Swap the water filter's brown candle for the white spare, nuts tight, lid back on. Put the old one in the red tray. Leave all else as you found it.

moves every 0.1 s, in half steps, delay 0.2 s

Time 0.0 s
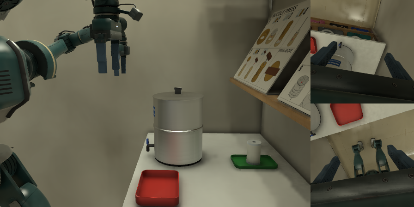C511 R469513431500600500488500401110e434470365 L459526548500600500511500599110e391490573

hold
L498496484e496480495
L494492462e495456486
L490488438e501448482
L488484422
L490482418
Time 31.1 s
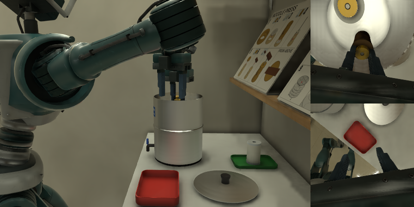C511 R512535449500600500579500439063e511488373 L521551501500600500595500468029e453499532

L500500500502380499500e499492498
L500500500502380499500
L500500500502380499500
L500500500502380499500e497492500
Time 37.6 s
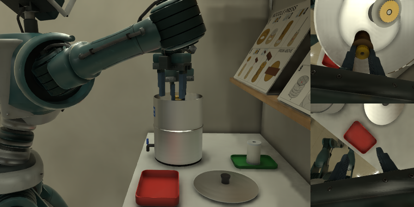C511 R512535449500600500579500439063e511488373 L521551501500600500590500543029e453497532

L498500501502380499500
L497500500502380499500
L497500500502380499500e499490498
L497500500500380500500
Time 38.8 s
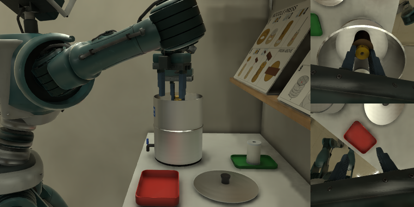C511 R512535449500600500579500439063e511488374 L521550501500600499400500504029e452491530

L499500498500388500510
L499500498500430500508
L500500500500474500500
hold
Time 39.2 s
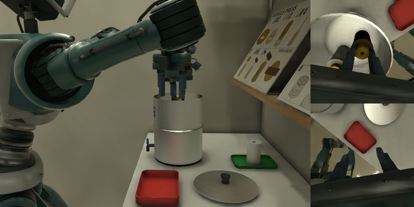C511 R512535449500600500579500439063e511488373 L521550501500600499429500429037e452489529

hold
hold
L501502502500550500500
L501502502500598500500e502510503
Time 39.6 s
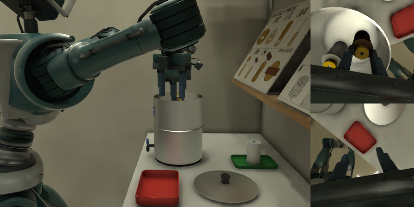C511 R512535449500600500579500439063e511488373 L521550501500600499433500426037e451489529

L501500502500618500500
L500498500500620500500
L500500500500620500500e502510503
L500502500500620500500
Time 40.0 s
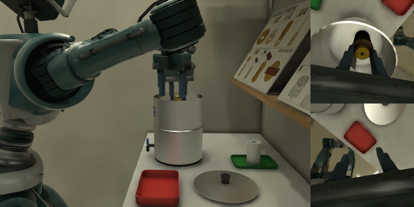C511 R512535449500600500579500439063e511488373 L521550501500600500400500496037e452492530

L500500500500620500500
L500500500500620500500e504510502
L500500500501618502500
L500500500501620502500e502506499
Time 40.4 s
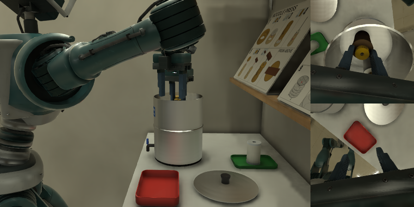C511 R512535449500600500579500439063e511488373 L521551501500600500426500567037e452494531

L500500500498620501500
L500500500498620501500
L500500500500620500500e501506502
L500500500500620500500
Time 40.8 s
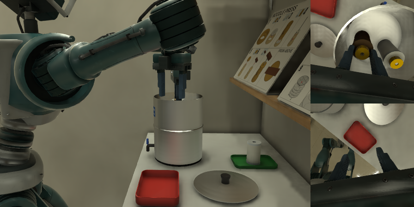C511 R512535449500600500579500439063e511488373 L521551501500600500516500599037e453496532

L500500500500620500500
L500500500500618500500e501504502
L500500500500620500500
L500500500500620500500
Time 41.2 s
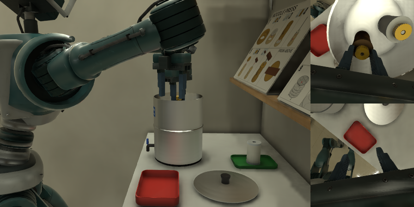C511 R512535449500600500579500439063e511488373 L521551501500600500587500550037e453497532

L500502500501620502500e502506499
L502500499500620500500
L502498499500620500500
L500500500500618500500e500500500
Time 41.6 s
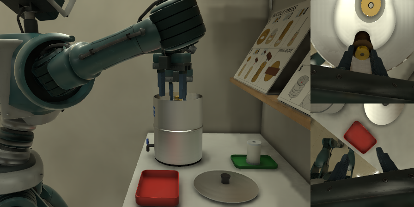C511 R512535449500600500579500439063e511488373 L521551501500600500593500464037e453499532

L500500500500618500500
L500500500500620500500
L500500500501620502500
L500500500501612502480e502504499
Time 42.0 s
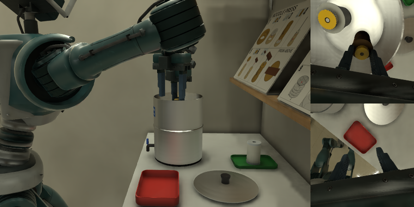C511 R512535449500600500579500439063e511488373 L521550501501600500532500405037e453500533

L500500500498572501500
L500500500
L500500500500504500500
L500500500500492500500
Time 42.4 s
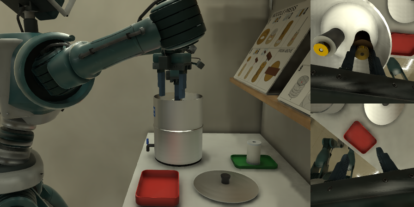C511 R512535449500600500579500439063e511488373 L521550501500600500479500402029e453501532

L500500500500450500500
L500500500500406500500e497492500
L500500500500384500500
L500500500502380499500
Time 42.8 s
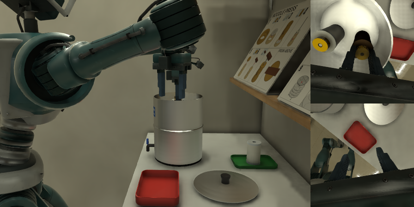C511 R512535449500600500579500439063e511488373 L521550501500600500513500401029e453500532

L500500500502380499500e497490500
L500500500502380499500
L500500500502380499500
L500500500500380500500
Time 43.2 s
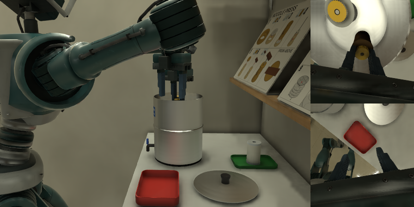C511 R512535449500600500579500439063e511488373 L521550501500600500585500448029e453499532

L500500500500380500500e499492498
L500500500502380499500
L502500499502380499500
L502500499502380499500e498490497
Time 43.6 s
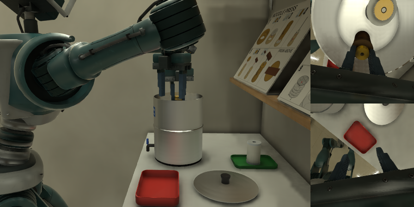C511 R512535449500600500579500439063e511488373 L521550501500600500594500533029e453498532

L502500499502380499500
L502500499502380499500
L500500500502380499500e497490500
L500500500502380499500
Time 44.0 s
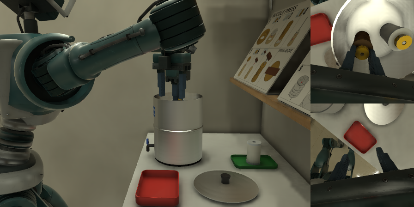C511 R512535449500600500579500439063e511488373 L521550501499600500544500590029e453497531

L501500502502380499500e499488498
L501502502502380499500
L501502502502380499500
L501502502503380500500e498488494
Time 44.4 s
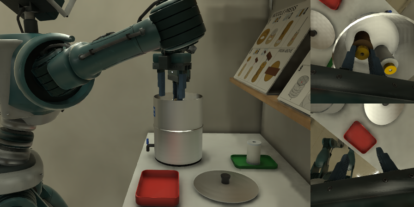C511 R512535449500600500579500439063e511488373 L521550501500600499449501586029e452494531

L501502502503380500500
L501502502503380500500
L501502502503380500500e497486492
L500502503503380500500
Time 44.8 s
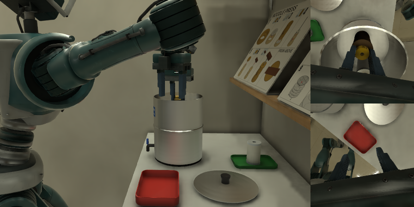C511 R512535449500600500579500439063e511488373 L521550501500600499401500515029e452492531

L500502503503380500500
L500502503500388500510e499486496
L500502503500430500508
L500500500503474500500
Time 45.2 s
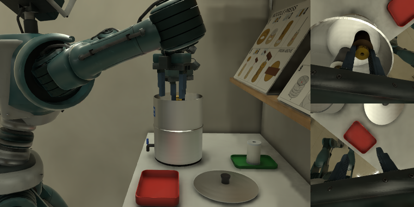C511 R512535449500600500579500439063e511488373 L521550501500600499425500434033e452489530

hold
L500500500500500500500
hold
L500500500
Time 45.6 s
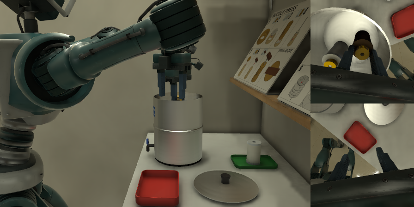C511 R512535449500600500579500439063e511488373 L521550501500600500433500426037e452489529

hold
hold
L500500500500550500500
L499500498500598500500
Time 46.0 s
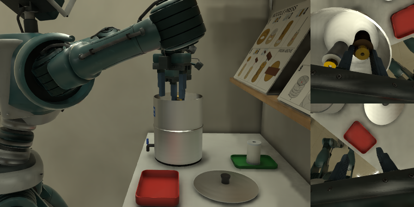C511 R512535449500600500579500439063e511488373 L521550501500600500433500426037e452489529

L497500500500618500500e502510506
L500498500500620500500
L500498500498620501500
L500500500498620501500e502510503
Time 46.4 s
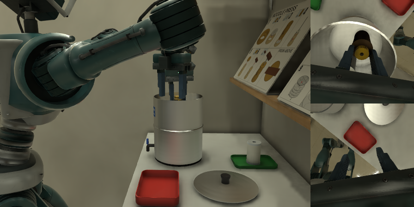C511 R512535449500600500579500439063e511488373 L521550501500600500400500496037e452491530

L501500502500620500500
L500500500500620500500
L500502500500620500500e502512503
L500500500500620500500
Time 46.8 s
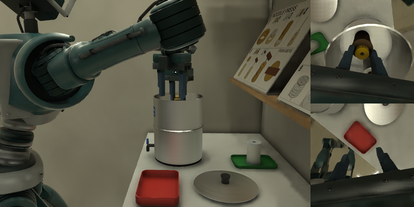C511 R512535449500600500579500439063e511488373 L521550501500600500434500575037e452494531

L500498500500620500500e503506500
L500500500501618502500
L500502500501618502500e502506499
L500500500498620501500
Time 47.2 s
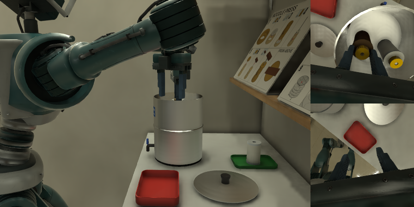C511 R512535449500600500579500439063e511488373 L521550501500600500505500600037e452495532

L500500500498622501500
L500500500500620500500e500502500
L500500500500620500500
L500498500500620500500
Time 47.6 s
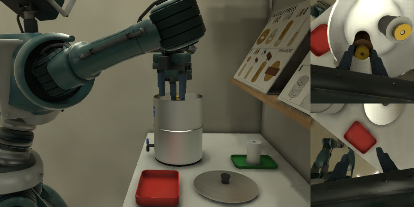C511 R512535449500600500579500439063e511488373 L521550501500600500587500550037e453497532

L500500500500620500500e501504502
L502502499500620500500
L502500499500620500500
L500500500500618500500e501506502
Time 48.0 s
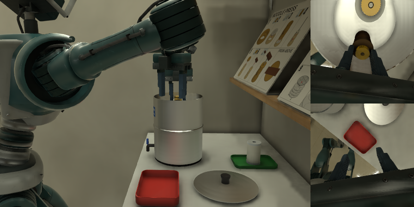C511 R512535449500600500579500439063e511488373 L521550501500600500593500464037e453498532

L500500500500620500500
L500500500500620500500
L500500500500620500500e501504502
L500500500500612500480
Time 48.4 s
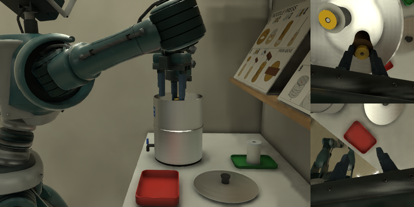C511 R512535449500600500579500439063e511488373 L521550501500600500532500405037e453500533

L500500500500570500500
L500500500500526500500
hold
L499500498500492500500
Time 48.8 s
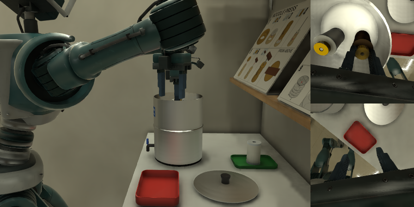C511 R512535449500600500579500439063e511488373 L521550501501600500479500402029e453501533

L499500498500452500500e500490497
L499500498500410500500
L500500500500390500500
L500500500500388500500
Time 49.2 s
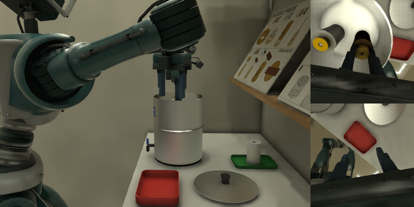C511 R512535449500600500579500439063e511488373 L521550501501600500512500401029e453500533

L500500500500386500500e500492497
L500500500500386500500
L500500500500384500500
L500500500500384500500e499492498
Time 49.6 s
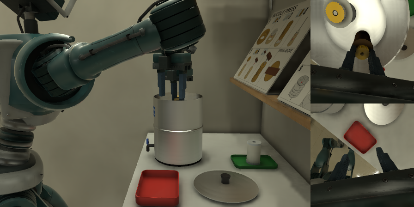C511 R512535449500600500579500439063e511488373 L521550501500600500582500443029e453499532

L500500500502386499500
L500500500502386499500
L500500500500386500500
L500500500500386500500e499492498
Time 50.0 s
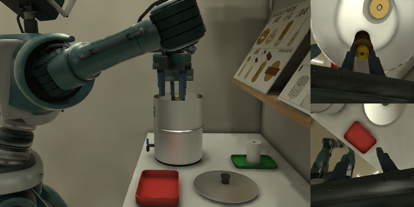C511 R512535449500600500579500439063e511488373 L521550501500600500599500513029e453498532

L500500500502386499500
L500500500502386499500
L500500500502384499500e497492500
L500500500502384499500
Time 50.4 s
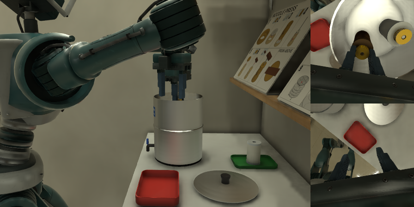C511 R512535449500600500579500439063e511488373 L521550501500600500547500588029e453497532

L500500500502386499500e498486497
L500500500502386499500
L499500498502384499500
L499500498502386499500e499490498
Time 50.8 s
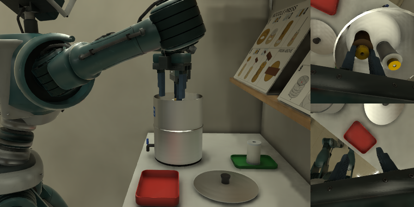C511 R512535449500600500579500439063e511488373 L521550501500600500465500594029e452494531

L499500498501386502500
L500500500500384500500e499490496
L500502500500384500500
L498502501500386500500e498486497
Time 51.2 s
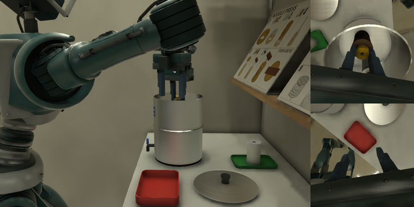C511 R512535449500600500579500439063e511488373 L521550501500600500407500536029e452493531

L500502500500386500500
L500500500502394499500
L500498500500432500500
L500496500
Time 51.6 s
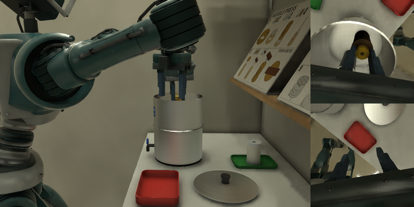C511 R512535449500600500579500439063e511488373 L521550501500600500410500456029e452490530

L500496500500496500500
hold
hold
hold
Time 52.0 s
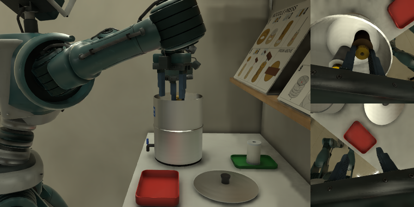C511 R512535449500600500579500439063e511488373 L521549501500600500416500446029e452490530

L500474500
L498448504e492472493
L487432522e481460509
R501500504 L474434546
R506502535 L462450570
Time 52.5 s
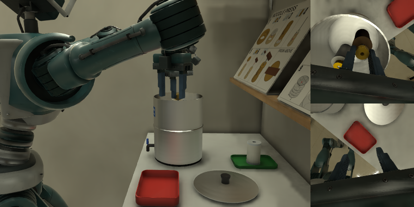C511 R512535449500600500579500439063e511488373 L521542502500600500416500446029e450485530

R512506571500498500500 L454472586
R518510596 L450490594
R521510606500496500500 L450496594e442490570
R521510611 L448500592e442492562
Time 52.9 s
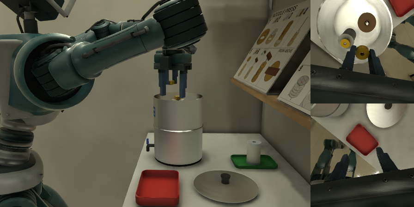C511 R513536459500600500580500440063e514486386 L512533517500600500416500446029e439481544

R521510611502496499500 L448502592e439500559
R520514609502496499500 L448506592e441506555
R521516606500496500500 L448506592e441508551
R519520590 L450508591e441510545
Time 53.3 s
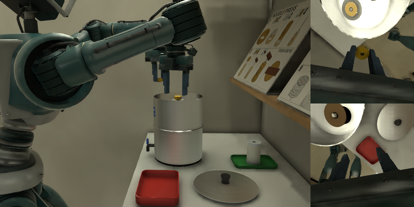C511 R517538482499600500581500442063e516486410 L501533537500600500416500446029e426480557

R515520571 L453508589e446510537
R510512540 L458506575
R505504514 L466506559
L482504533
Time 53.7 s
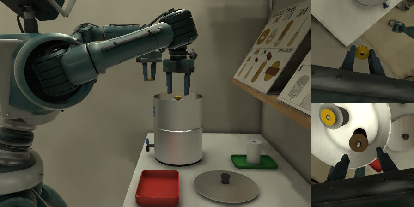C511 R520542500499600499582501443063e514488426 L490535556500600500416500446029e414482566

hold
L500500500
hold
R500504500
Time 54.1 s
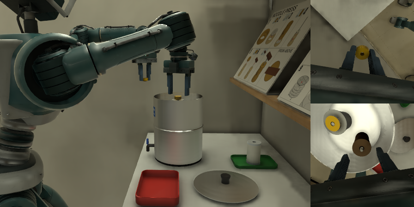C511 R521542501499600500582500443063e514488426 L486535562500600500416500446029e411483567

R498530501
R497560500
R497568500
R498560501
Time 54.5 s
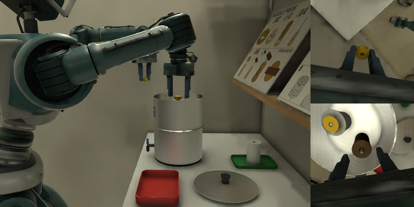C511 R521549501499600500582500443063e515491426 L486535562500600500416500446029e411483567

R498546501
R499534498
R500516500
R500506500
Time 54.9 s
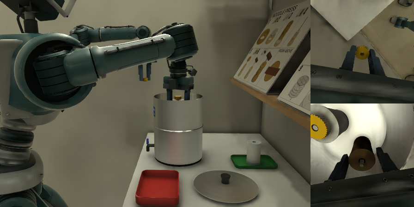C511 R520559501499600500582500443063e516496426 L486535562500600500416500446029e411483567

hold
R500500500500498500476
hold
hold
hold
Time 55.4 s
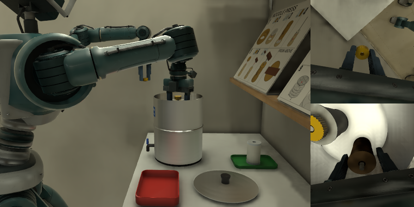C511 R520560501499600500583500444054e516497426 L486535562500600500416500446029e411483567

hold
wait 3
R500470500
R500438500
R501408502
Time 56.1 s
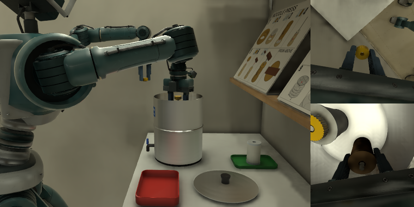C511 R520560501499600500583500444051e516496426 L486535562500600500416500446029e411483567

R500394500
R500388500e482446503
R499396496e481448501
R493418473499502498500
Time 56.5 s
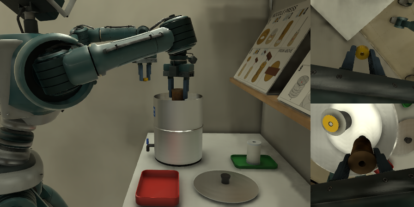C511 R520540501499600500583501444051e513486426 L486535562500600500416500446029e411483567

R485444446
R480478418500502500500
R474508403501504502500
R472538401
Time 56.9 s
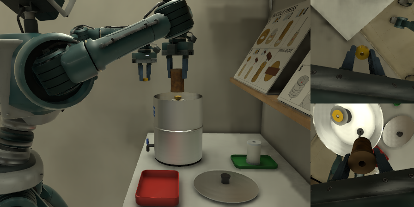C511 R518524493500600500582500443051e513480416 L486536562500600500416500446029e411483568

R474558410500504500500
R477578425e506530424
R481590437498504501500e504534438
R484600447498504501500e506544451
